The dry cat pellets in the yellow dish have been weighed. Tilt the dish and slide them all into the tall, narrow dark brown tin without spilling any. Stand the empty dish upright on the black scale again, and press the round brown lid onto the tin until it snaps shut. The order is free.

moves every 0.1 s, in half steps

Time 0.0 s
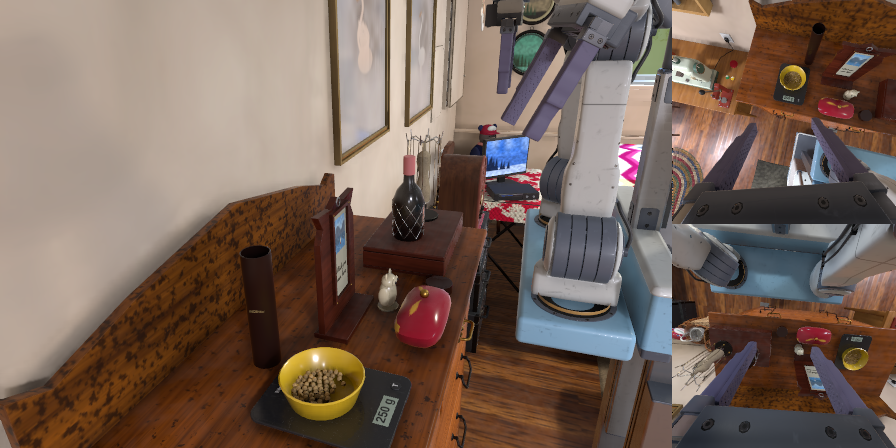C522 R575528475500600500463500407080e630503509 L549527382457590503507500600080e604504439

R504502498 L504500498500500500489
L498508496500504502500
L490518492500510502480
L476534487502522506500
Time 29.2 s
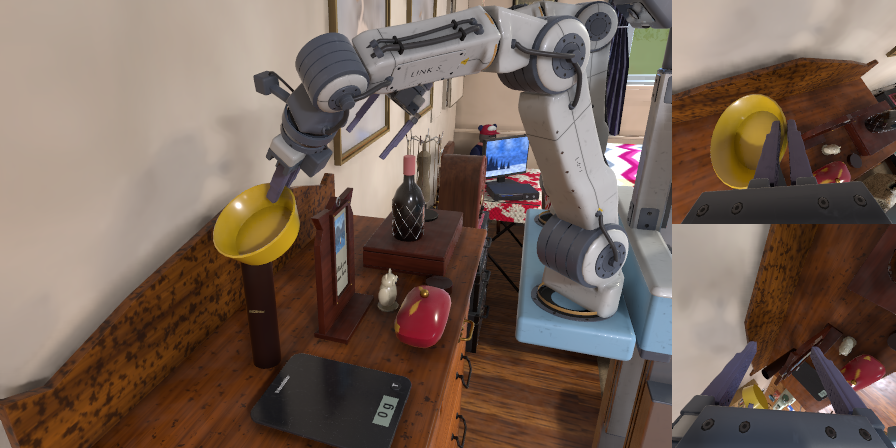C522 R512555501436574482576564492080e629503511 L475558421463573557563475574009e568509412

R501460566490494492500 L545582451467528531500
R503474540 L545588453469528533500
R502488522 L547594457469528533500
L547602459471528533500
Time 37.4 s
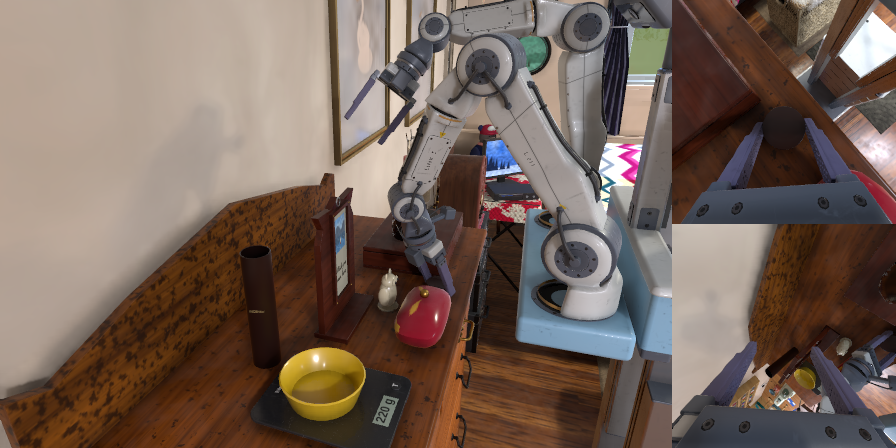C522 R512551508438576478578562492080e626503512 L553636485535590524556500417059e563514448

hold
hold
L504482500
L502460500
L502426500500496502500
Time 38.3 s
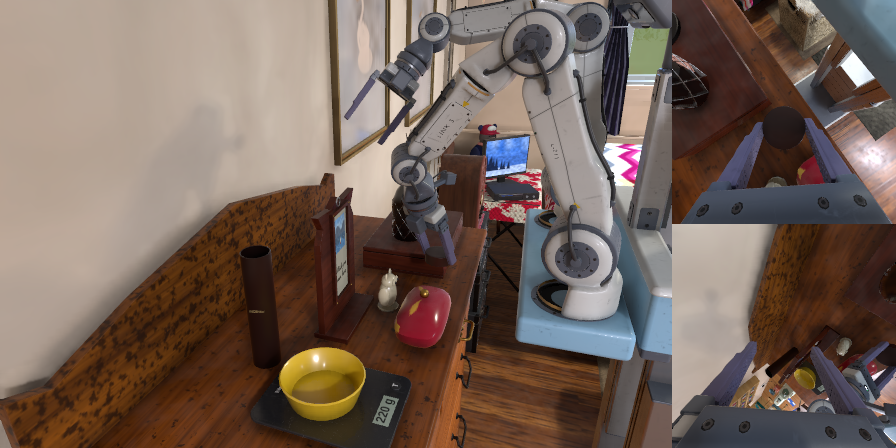C522 R512551508438576478578562492080e626503512 L552617484532591527563501423059e577506438

L482368486500452500500
L482370486500450498500
L480370486500450498500
L482370484500450498500
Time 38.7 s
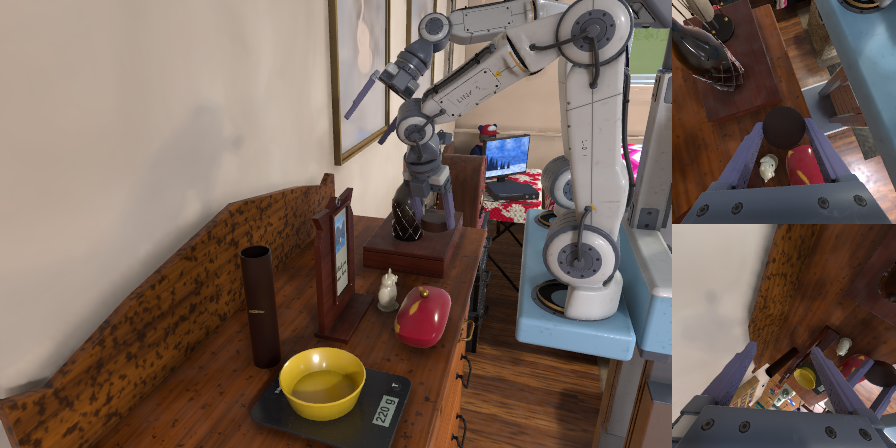C522 R512551508438576478578562492080e626503512 L548593482523591535583500445059e592503428

L480370484500450500500
L480370484500450500500
L478372482500450500500
L471376477500450500500
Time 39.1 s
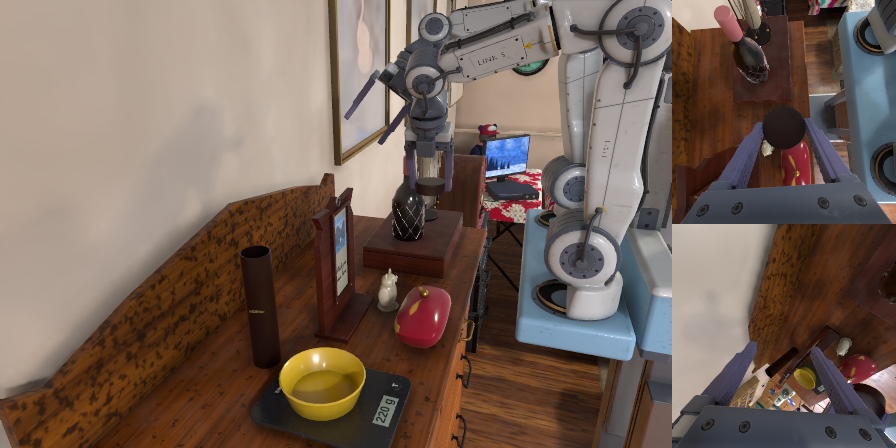C522 R512551508438576478578562492080e626503512 L544573479513591540595500470059e603503423

L463384469500450500500
L445396455500450500500
L429412442500452500500
L412434426500454500500
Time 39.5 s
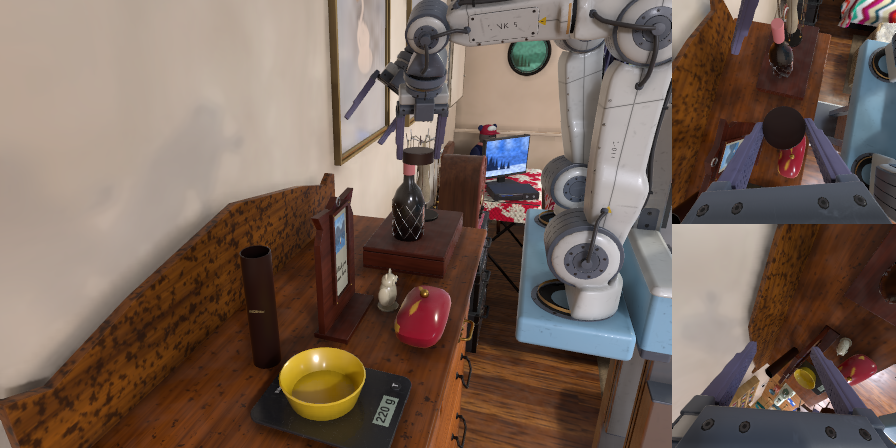C522 R512551508438575478578562492080e626503512 L535556472501591542600500496059e607503422

L402456414500458500500
L394478406500464500500
L390492402500468500500
L388500402498470500500
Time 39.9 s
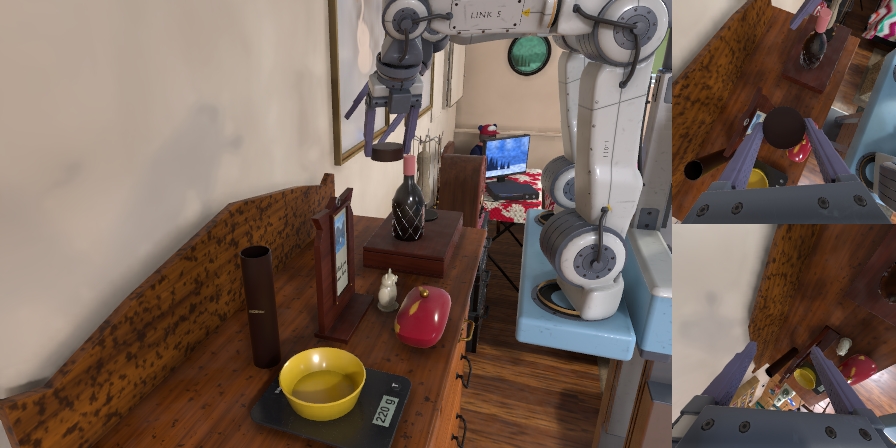C522 R512551508438575478578562492080e626503512 L518552458493590542599499517059e599502425

L388502402498470502500
L390502402498470502500
L390504402500470502500
L392514402500470502500
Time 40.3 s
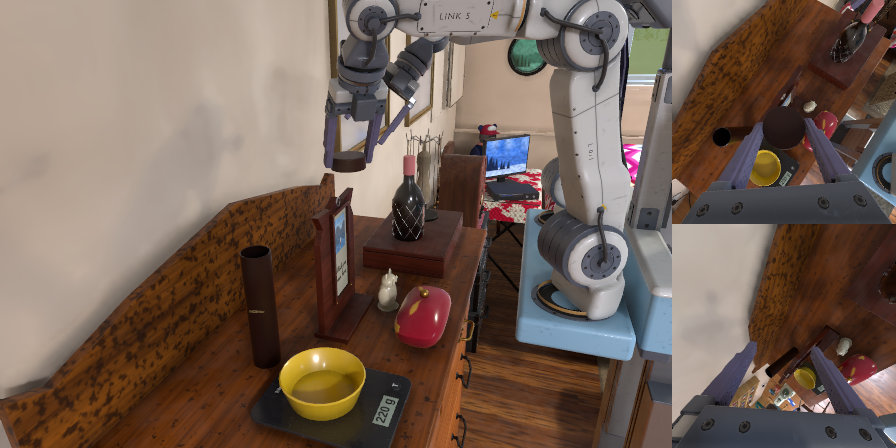C522 R512551508438575478578562492080e626503512 L500551443487591540595500532059e585503424

L394530406500470500500
L410562420500470500500
L427590434498472500500
L447610451498474502500
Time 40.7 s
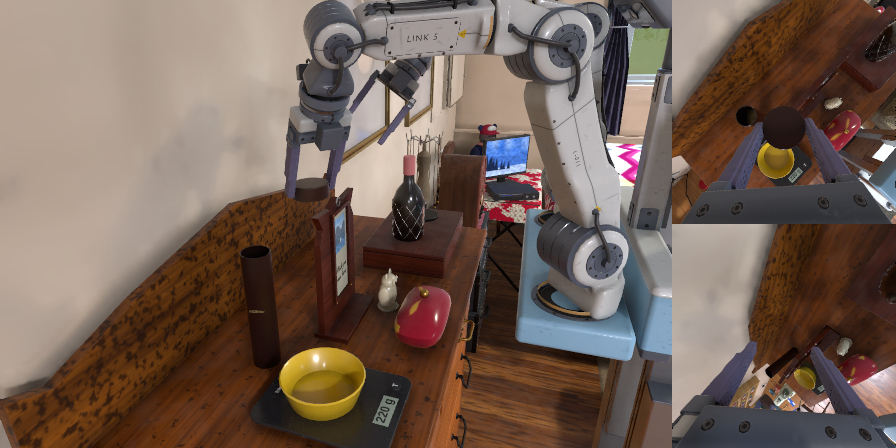C522 R512551508438575478578562492080e626503512 L485561430481591538588499547059e573507420

L461610463498478502500
L473592475500482502500
L484568480500486502500
L492540488
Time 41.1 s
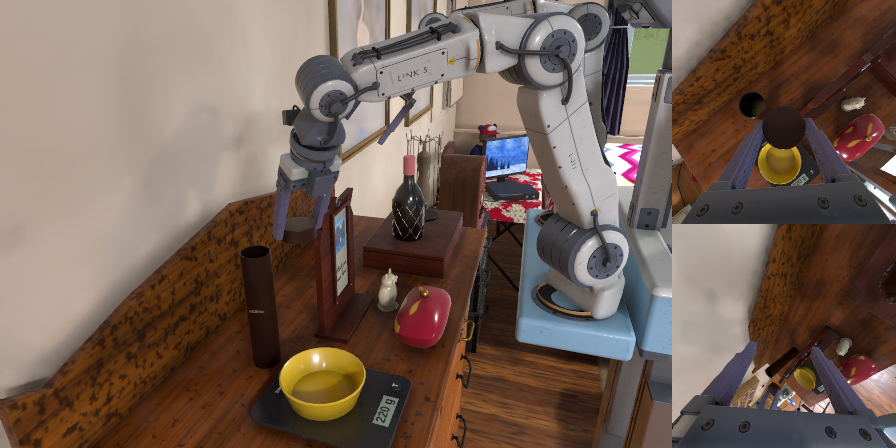C522 R512551508438576478578562492080e626503512 L480575426476590535583500555059e569508419

hold
L502508498
hold
hold
hold
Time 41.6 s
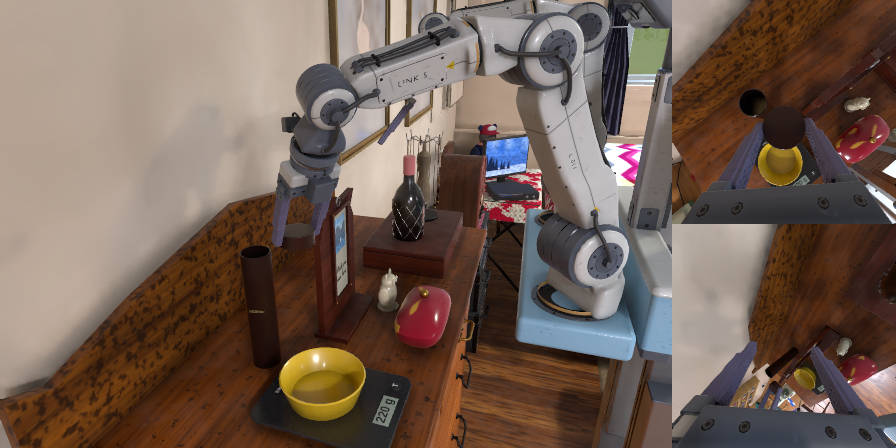C522 R512551508438576478578562492080e626503512 L480577426476590535583500556059e569508418

L486500502
L466500505
L438500507
R502500498 L420500510
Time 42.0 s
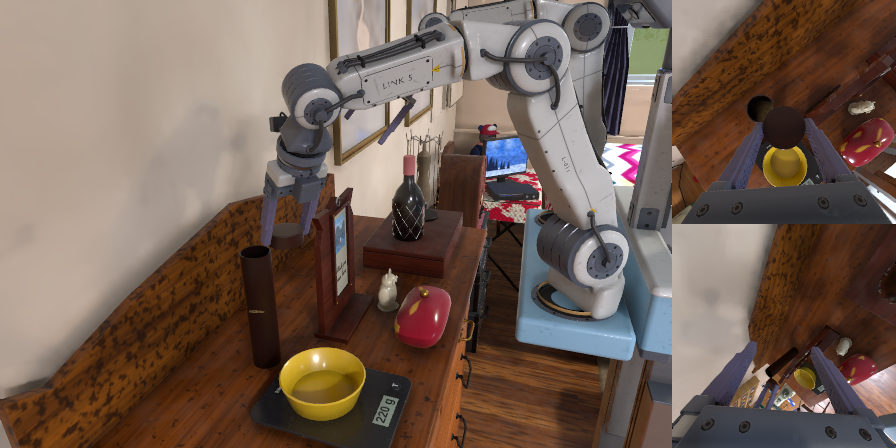C522 R512551508438575478578562492080e626503512 L474577427476591535583500556059e565510418

L422502510500500500500
L434508509
L458516505
L478522502
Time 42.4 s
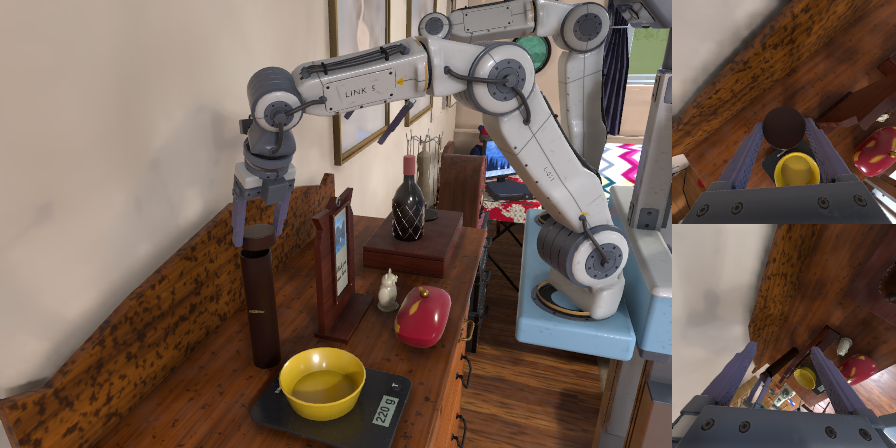C522 R511551508438575478578562492080e626503512 L463578428477591535583500556059e554516417

L492520500
hold
hold
hold
hold
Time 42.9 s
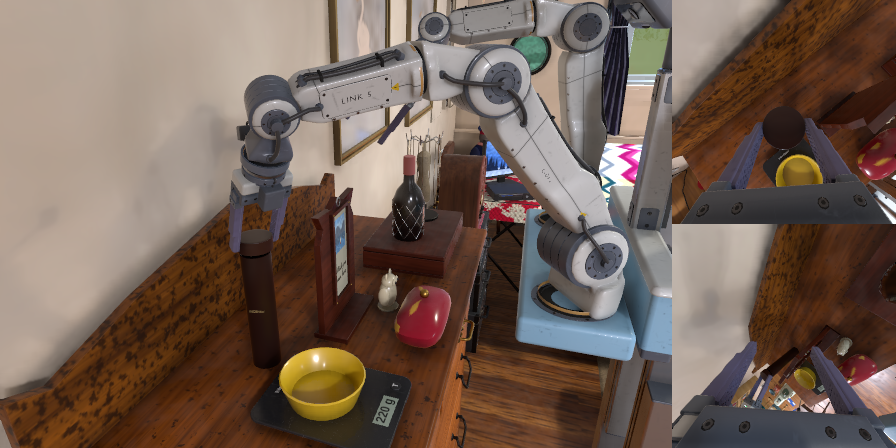C522 R511551508438576478578562492080e626503512 L462580428476591535583500556059e552517417

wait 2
L504504498
L504508498
L504512498
L504514498
L504516498
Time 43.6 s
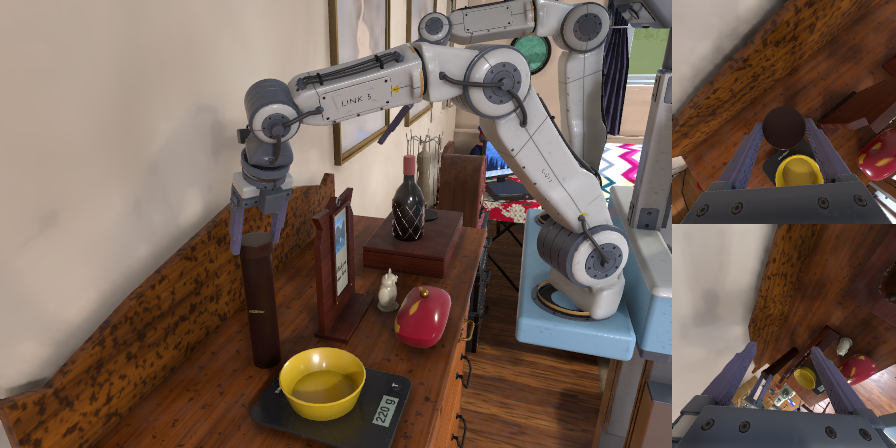C522 R511551508438576478578562492080e626503512 L463581428476591535583500556059e552517417

L504516498
L504516500
L504516500
L504516500
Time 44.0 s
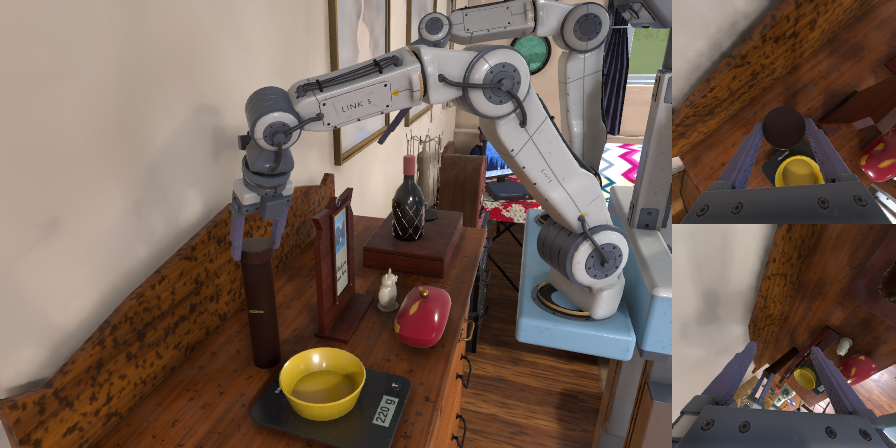C522 R511551508438576478578562492080e626503512 L463584428476591535583500556059e552517417

L502516500
L502516498
L504516498
L504516498
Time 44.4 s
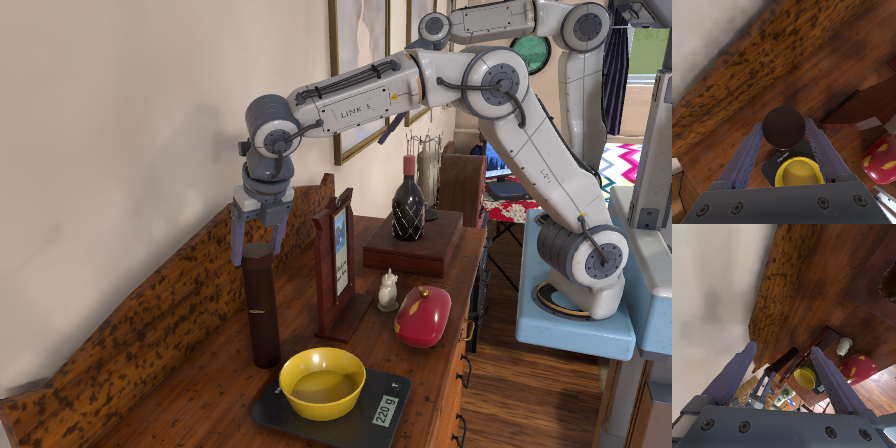C522 R511551508438576478578562492080e626503512 L462586428476591535583500556059e552517417

L506518498
hold
hold
hold
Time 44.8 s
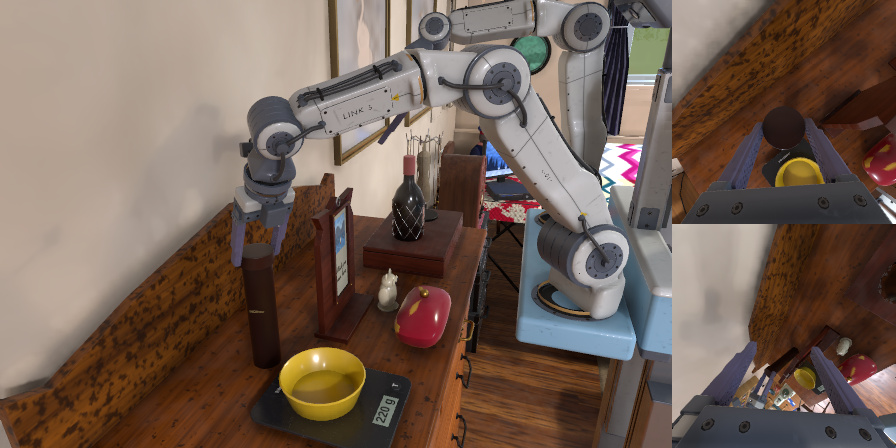C522 R512551508438575478578562492080e626503512 L462586428475590535583501556059e552517417

hold
hold
L504508500
L504502500500500498500
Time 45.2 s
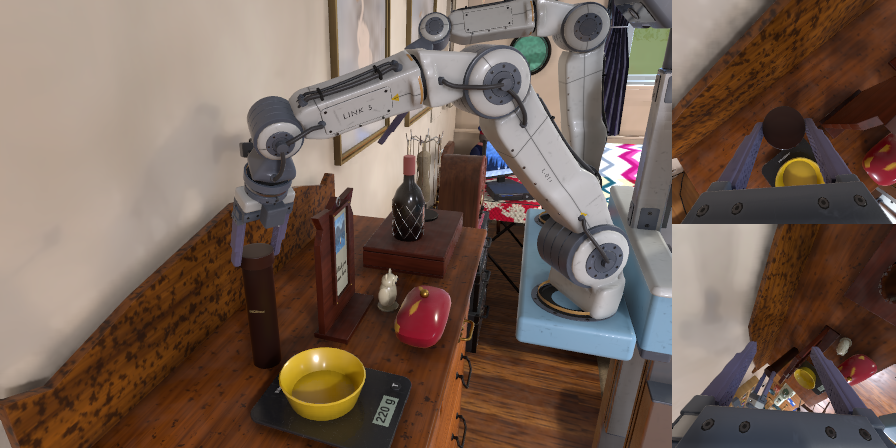C522 R512551508438575478578562492080e626503512 L462586428475590535583501556059e552517417

L504494500500500500500
L504490500
L504488500
hold
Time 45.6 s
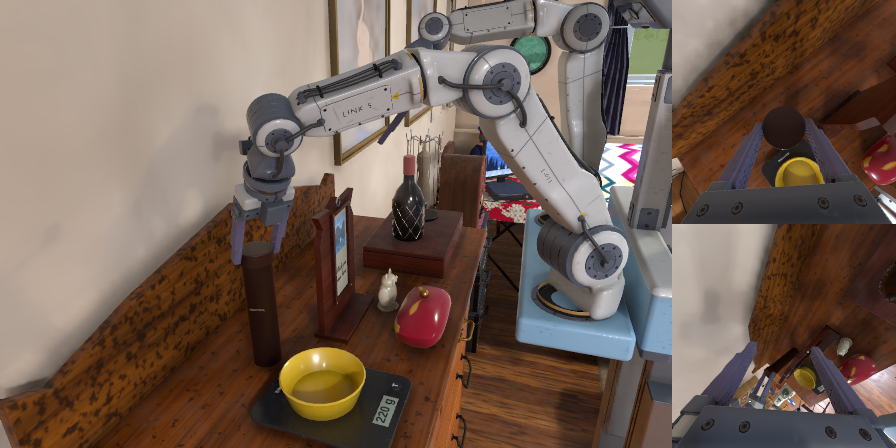C522 R511551508438576478578562492080e626503512 L462585428475590535583501556059e552517417

hold
L504498498
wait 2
L504504498
L504510498500500500521
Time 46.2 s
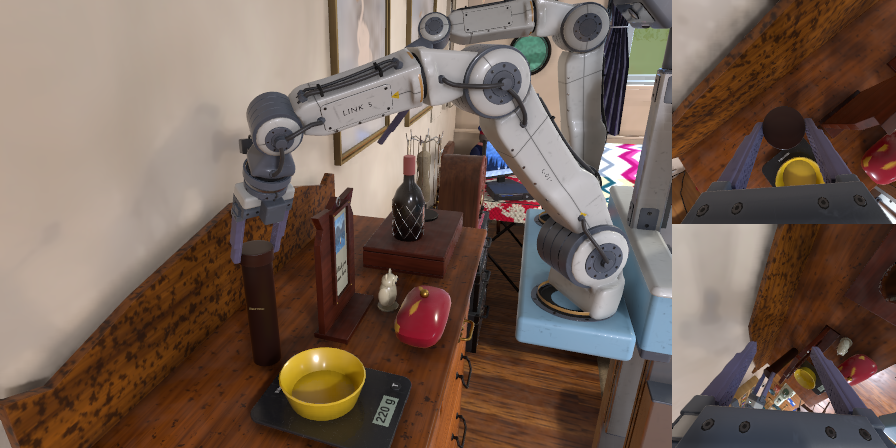C522 R511551508438576478578562492080e626503512 L462585428475590535583501556059e552517417

hold
hold
L504504500
L504500500
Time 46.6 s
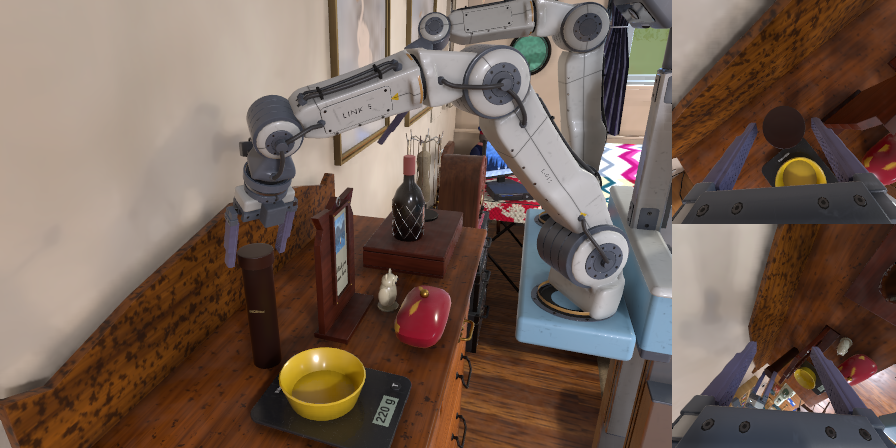C522 R511551508438576478578562492080e626503512 L462586428475590535583501556080e552517417

L506488498
L508470494
L512444488
L514422484
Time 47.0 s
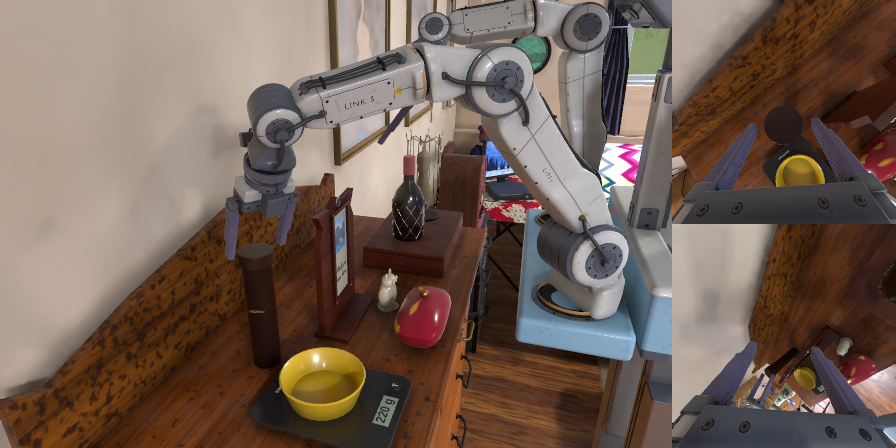C522 R511551508438576478578562492080e626503512 L463581427475590535583501556080e553516417

L518402480
L519392476
L519394476
L518406478
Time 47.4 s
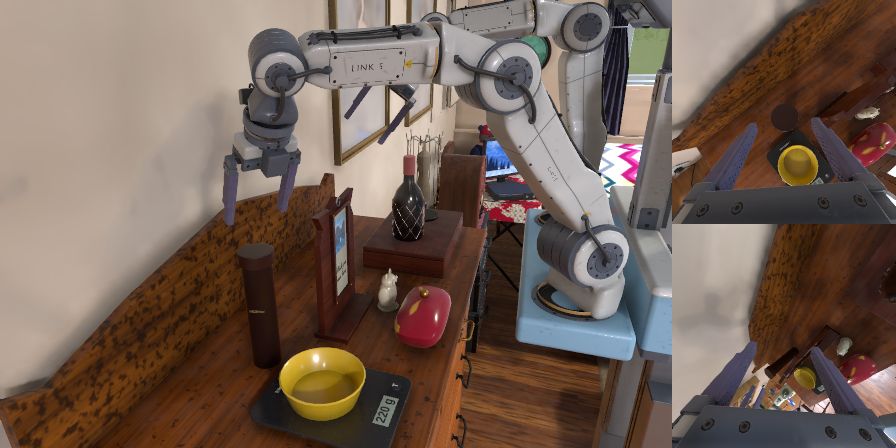C522 R512551508438575478578562492080e626503512 L465564424475590535583501556080e555515416

L516428484
L514448488
L510470494
hold
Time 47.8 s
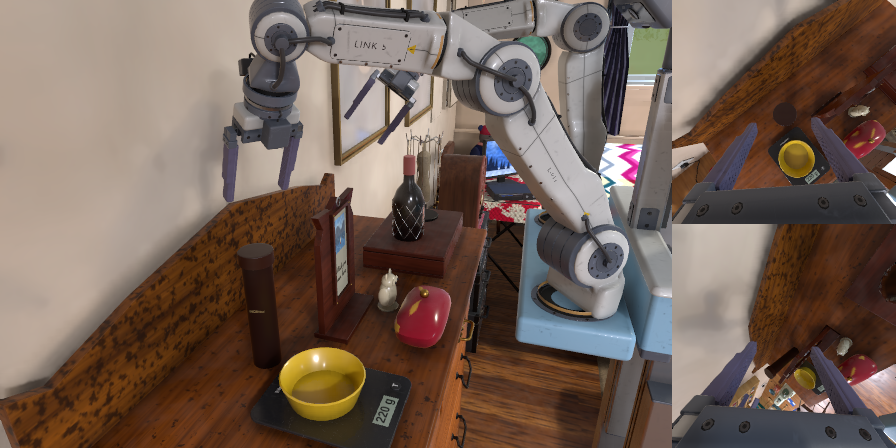C522 R511551508438576478578562492080e626503512 L467555422475590535583501556080e554516415

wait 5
L506502500
hold
hold
hold
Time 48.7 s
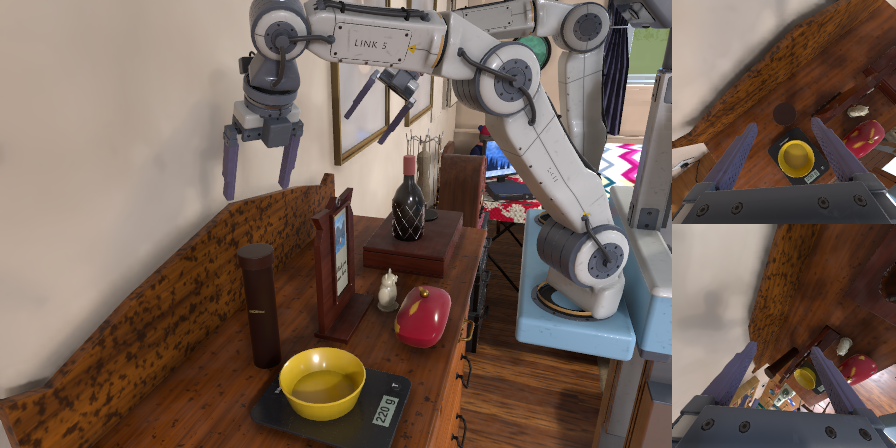C522 R511551508438576478578562492080e626503512 L467555422475590535583501556080e554516415

hold
hold
hold
hold
